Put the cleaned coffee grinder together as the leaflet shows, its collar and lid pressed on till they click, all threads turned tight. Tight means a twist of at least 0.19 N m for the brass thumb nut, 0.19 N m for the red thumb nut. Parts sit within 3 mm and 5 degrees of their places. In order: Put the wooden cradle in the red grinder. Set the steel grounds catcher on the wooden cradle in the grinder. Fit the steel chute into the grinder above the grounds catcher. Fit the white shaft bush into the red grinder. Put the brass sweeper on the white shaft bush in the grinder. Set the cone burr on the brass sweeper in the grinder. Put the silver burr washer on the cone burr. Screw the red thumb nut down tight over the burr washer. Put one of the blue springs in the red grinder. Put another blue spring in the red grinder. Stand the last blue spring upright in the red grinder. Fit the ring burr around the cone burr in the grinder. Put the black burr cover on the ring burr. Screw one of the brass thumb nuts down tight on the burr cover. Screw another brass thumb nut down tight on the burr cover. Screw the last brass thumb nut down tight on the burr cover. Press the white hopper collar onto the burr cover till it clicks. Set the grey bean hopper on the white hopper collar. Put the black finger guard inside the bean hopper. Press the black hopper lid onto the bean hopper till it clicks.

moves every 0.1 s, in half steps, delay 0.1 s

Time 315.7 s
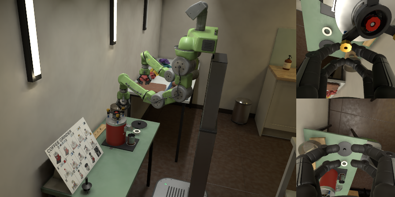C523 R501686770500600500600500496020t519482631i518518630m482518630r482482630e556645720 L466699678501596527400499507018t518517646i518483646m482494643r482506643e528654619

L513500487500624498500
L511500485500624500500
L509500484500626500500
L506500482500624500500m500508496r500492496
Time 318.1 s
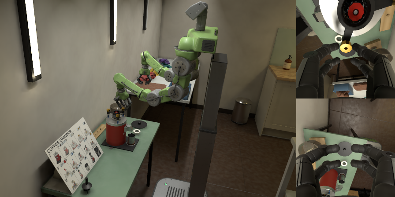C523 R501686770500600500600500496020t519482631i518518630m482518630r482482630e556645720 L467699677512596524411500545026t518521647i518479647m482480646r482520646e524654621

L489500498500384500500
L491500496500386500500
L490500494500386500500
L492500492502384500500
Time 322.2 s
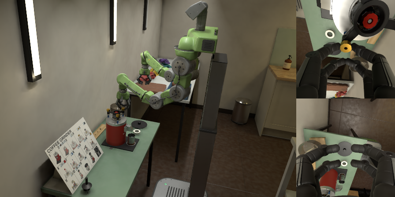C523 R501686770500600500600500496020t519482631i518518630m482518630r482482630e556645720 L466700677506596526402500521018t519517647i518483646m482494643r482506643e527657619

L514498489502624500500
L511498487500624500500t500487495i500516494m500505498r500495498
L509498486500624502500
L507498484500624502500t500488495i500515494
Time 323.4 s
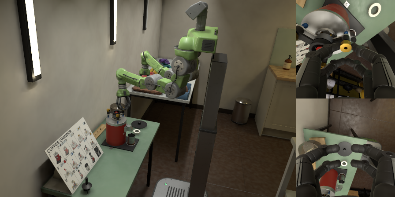C523 R501686770500600500600500496020t519482631i518518630m482518630r482482630e556645720 L467700670510596475592500539019t519517647i518483647m482494643r482506643e518631634

L503498495500498500500t500502500i500499500m500498500r500502500
L506498499500468500500t499502500i500498500m500498500r500502500
L509498502500426500500t500503500i500498500m500497500r500503500
L510498506500394500500i500498500
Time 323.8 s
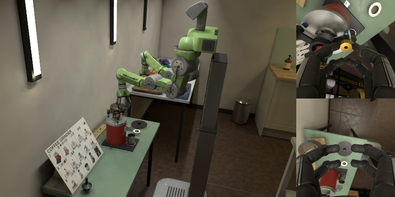C523 R501686770500600500600500496020t519482631i518518630m482518630r482482630e556645720 L468700670513596476587500549023t519520647i518480647m482491643r482508643e518631634

L508498508500384500500t500500499
L508498508502384500500t500499500m500494502r500506502
L506498509502384500500m500492502r500508502
L504498507500382500500m500492502r500509502
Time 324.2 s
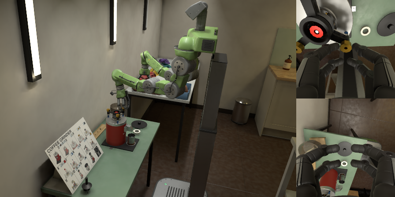C523 R501686770500600500600500496020t519482631i518518630m482518630r482482630e556645720 L469700673526596494523500597026t519521647i518479647m482487644r482513644e515636631

L500498508500382500500m500494502r500506502
L498500509500384500500r500504501
L496500509500384498500
L493500506502384498500m500499500
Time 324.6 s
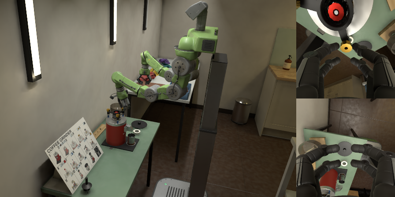C523 R501686770500600500600500496020t519482631i518518630m482518630r482482630e556645720 L469700676522596515443500582026t519521647i518479647m482480646r482520646e519647625

L491500504500382500500t499500500
L492500502500382500500
L492498500500384500500
L489498496500382500500
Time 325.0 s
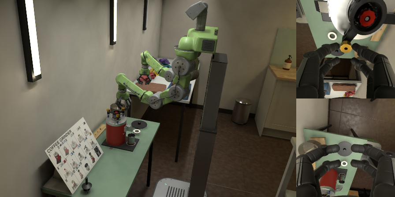C523 R501686770500600500600500496020t519482631i518518630m482518630r482482630e556645720 L466700677503596527401500512026t518521647i518479647m482480646r482521646e526657620

L489498496500382500500
L490500494500382500500
L491500490500382500500
L493500487500382500500
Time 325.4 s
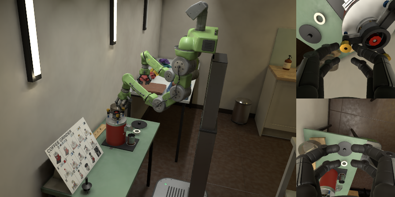C523 R501686770500600500600500496020t519482631i518518630m482518630r482482630e555645720 L463700676482596520425500434026t518521647i518479647m482480646r482521646e532662618

L495498487500384500500
L499498486500384500500
L501498485500382500500
L503500487500382500500
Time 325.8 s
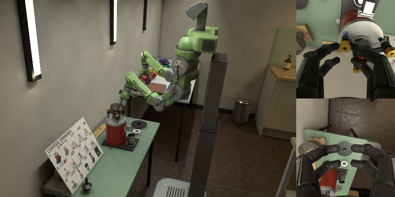C523 R501686770500600500600500496020t519482631i518518630m482518630r482482630e555645720 L462700673473596500499500400026t518521647i518479647m482480646r482521646e533662622

L505500487500384500500
L506498488500406500500
L505498493500446500500
L503498495500480500500t500494499i500506499m500504500r500496500
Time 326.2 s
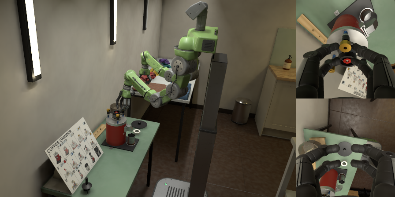C523 R501686770500600500600500496020t519482631i518518630m482518630r482482630e555645720 L462700671479596482566500425026t518521647i518479647m482480646r482521646e529659628

hold
Lt500495500i500506500m500504500
Lt500498499i500504498m500503499r500498499
Lt500492497i500514495m500510496r500490496
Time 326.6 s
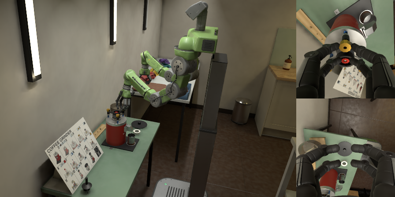C523 R501686770500600500600500496020t519482631i518518630m482518630r482482630e556645720 L462700670480596481569500428022t518518647i518480647m482483646r482517646e528658629

Lt500486493i500522490m500518492r500482492
Lt500484493i500525489m500519491r500481492
Lt500483493m500513494
Lr500490496
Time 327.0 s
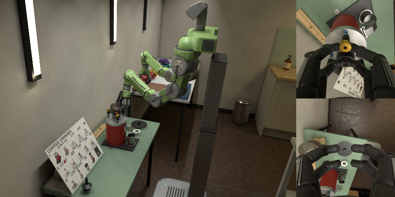C523 R501686770500600500600500496020t519482631i518518630m482518630r482482630e555645720 L462700670480596481569500428019t518516646i518482646m482494642r482506642e528658629

Lt501489496i500517494m500504499r500497499
Lt501491497i500515495m500502500r500499500
L502498502500526500500t500488495i500519493m500505498r500495498
L499498504500570500500t500486495i500521492m500508497r500493497
L498498509500604500500t500484493i500524490m500510495r500490495
L500498510502618500500i500525490m500511495r500490495
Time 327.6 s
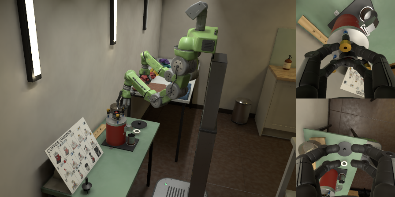C523 R501686770500600500600500496020t519482631i518518630m482518630r482482630e556645720 L462700671477596485552500415019t518517646i518481646m482494642r482506642e530659627

L504498509502620500500i500524490m500509495
L507498511502620500500t500485494i500523491m500509496r500491496
L509498510500620500500
L512498508500620502500t500486494i500522491m500507496r500492497
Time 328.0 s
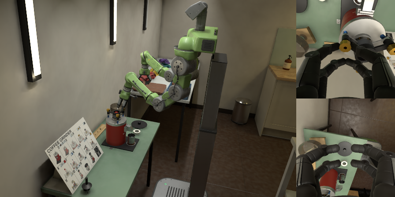C523 R501686770500600500600500496020t519482631i518518630m482518630r482482630e556645720 L461700675474596508471500404019t518516646i518481647m482495642r482506642e533662621

L513498505502620502500i500521491r500493497
L515498503502618500500t500486494i500520492m500506497r500494497
L516498498500618500500t500487495i500519493m500505498r500495498
L516498496500618500500
